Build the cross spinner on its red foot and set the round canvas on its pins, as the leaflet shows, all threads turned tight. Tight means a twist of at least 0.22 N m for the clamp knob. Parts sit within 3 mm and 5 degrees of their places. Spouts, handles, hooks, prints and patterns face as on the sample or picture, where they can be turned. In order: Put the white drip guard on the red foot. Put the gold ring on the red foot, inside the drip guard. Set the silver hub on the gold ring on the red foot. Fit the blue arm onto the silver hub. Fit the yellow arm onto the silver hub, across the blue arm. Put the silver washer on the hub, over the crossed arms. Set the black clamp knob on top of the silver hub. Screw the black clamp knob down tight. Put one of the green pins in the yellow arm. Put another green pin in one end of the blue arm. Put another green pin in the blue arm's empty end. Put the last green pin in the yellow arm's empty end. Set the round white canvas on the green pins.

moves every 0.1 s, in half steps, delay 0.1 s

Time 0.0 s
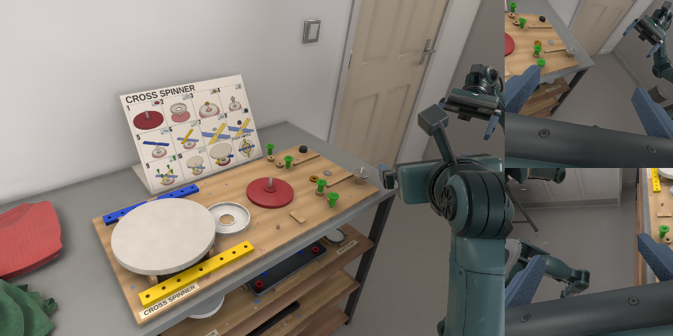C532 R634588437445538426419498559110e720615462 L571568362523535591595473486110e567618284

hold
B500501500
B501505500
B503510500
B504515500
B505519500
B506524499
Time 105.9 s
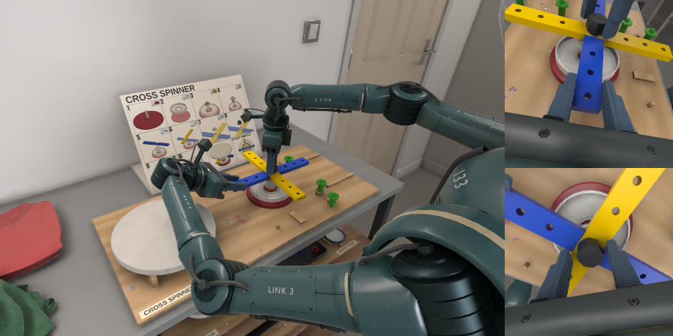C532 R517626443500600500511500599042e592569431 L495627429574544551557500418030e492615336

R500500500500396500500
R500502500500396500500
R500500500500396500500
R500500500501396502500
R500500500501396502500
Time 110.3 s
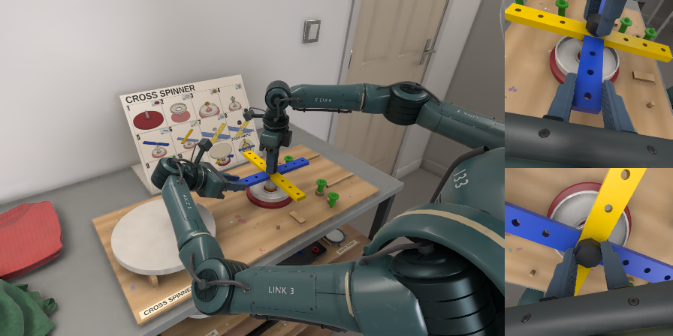C532 R517626444500600501543499590029e591569431 L495627429574544551557500418030e492615336

R499506498498606501500
R499506498498604501500
R499506498498588501500
R499506498498568501500
R499506498498540501500
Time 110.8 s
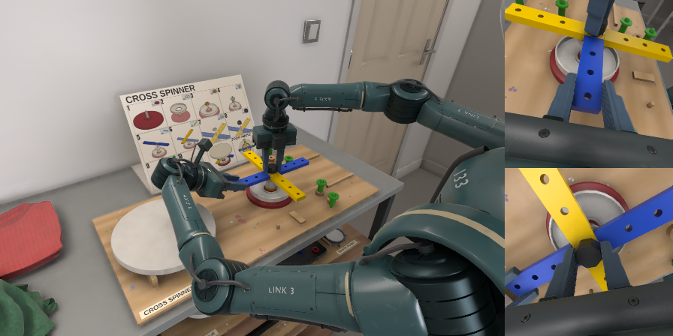C532 R517626444500600501597499524029e591567430 L495627429574544551557500418030e492615336

hold
hold
hold
R499506498498546501500
R499506498498590501500
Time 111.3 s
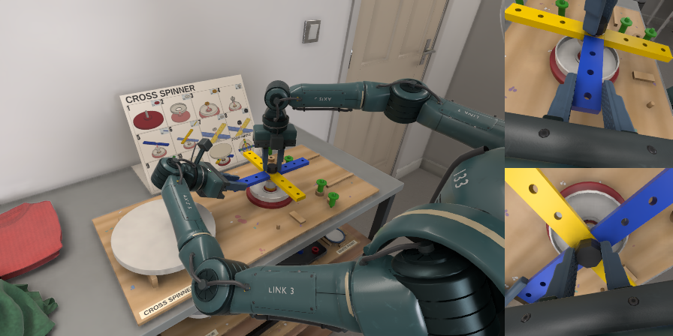C532 R517626444500600501600499509029e591567430 L495627429574544551557500418030e492615336

R499508498497606499500
R499508498499600498500
R499506498500564500500
R499506498498524501500
R499506498498506501500
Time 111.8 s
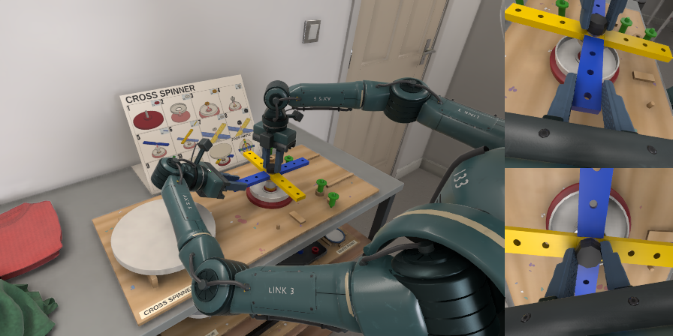C532 R517626444501600500578500438029e590566429 L495627429574544551557500418030e492615336

hold
hold
R499506498500538500500
R499508498500578500500
R499508498498594501500
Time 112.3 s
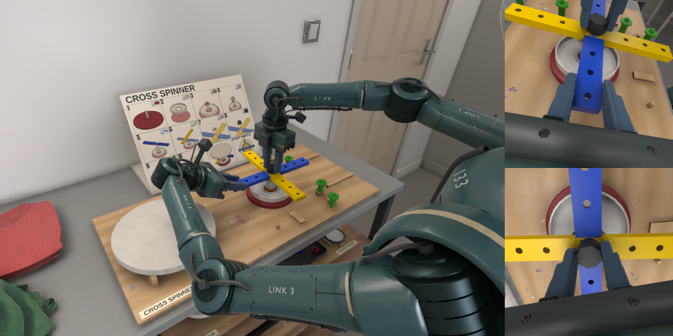C532 R517626444501600500564500423029e590566429 L495627428574544551557500418030e492615336

R499508498498588501500
R499506498500556500500
hold
hold
hold
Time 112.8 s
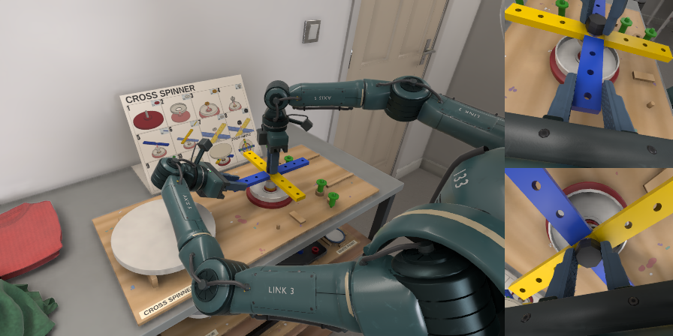C532 R517627444501600500519500402029e591565429 L495627429574544551557500418030e492615336

R499506498498500501513
R499504498
R500498500500502500500
R501496502500498500500
R501498502500474500500
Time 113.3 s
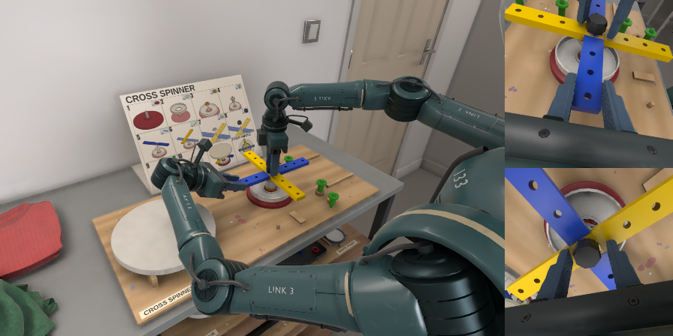C532 R517627443500600500519500402042e591565430 L495627429574544551557500418030e492615336

R501500502500448500500
R500500500500424500500
R500500500500406500500
R498500501501398502500
R498500501501396502500
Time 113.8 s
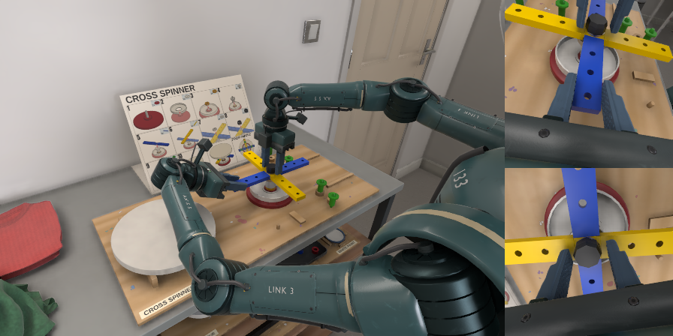C532 R517627443501600500573499432042e591566430 L495627429574544551557500418030e492615336

R500500500500396500500
R500500500500396500500
R500500500500396500500
R501500502501396502500e502496503
R500500500501396502500
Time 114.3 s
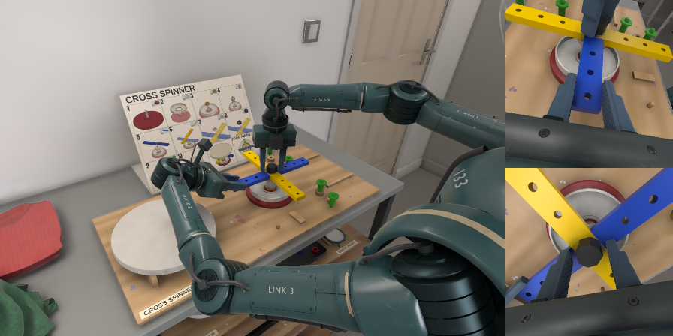C532 R517627443501600500598499522042e591568430 L495627429574544551557500418030e492615336

R500500500501396502500
R500502500500396500500
R500500500500396500500
R499500498500396500500
R500500500501396502500
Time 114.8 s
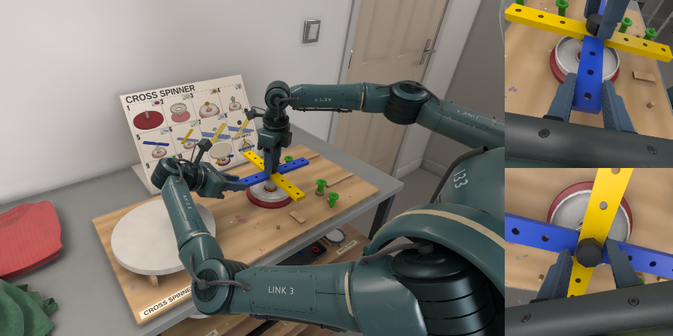C532 R517627443500600500537500593042e591568431 L495627429574544551557500418030e492615336

R500500500501396502500
R500500500500398500500
R500500500500398500500
R500500500500396500500
R500500500500396500500
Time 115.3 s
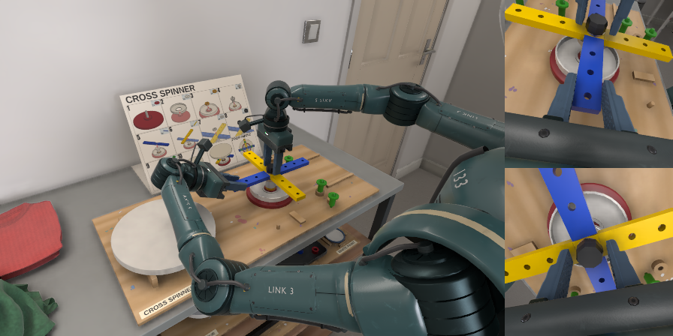C532 R517627443499600500445500584042e592569431 L495627429574544551557500418030e492615336

R500500500501396502500
R500500500501396502500
R500500500500400500500
R500500500500414500500
R500500500500432500500
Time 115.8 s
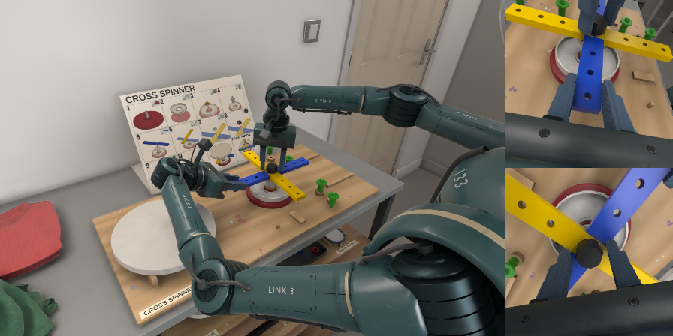C532 R517627443500600499400500505042e592570432 L495627429574544551557500418030e492615336

R500500500500462500500
hold
hold
R500500500500500500460
R500500500500500500460
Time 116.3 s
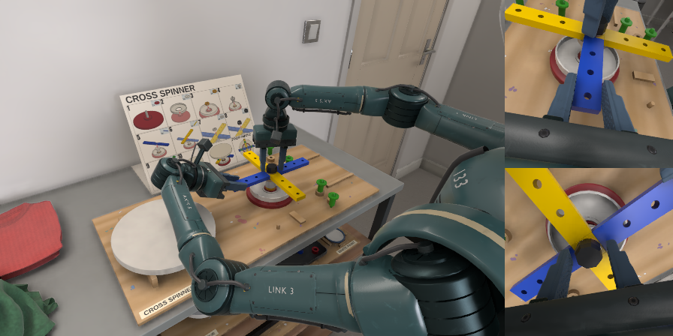C532 R517627443500600499402499481042e592571431 L495627429574544551557500418030e492615336

R500500500500500500460
hold
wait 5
R500504500
R500506500500508500500
R500506500500544500500
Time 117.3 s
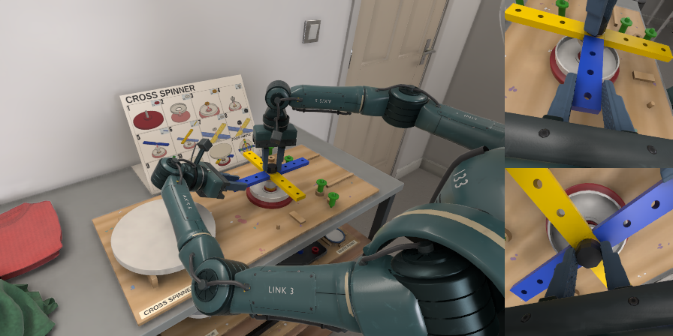C532 R517627443500600499402499481029e592571431 L495627429574544551557500418030e492615336

R500506500500584500500
R500506500500606500500
R500506500499602498500
R500506500499566498500
hold
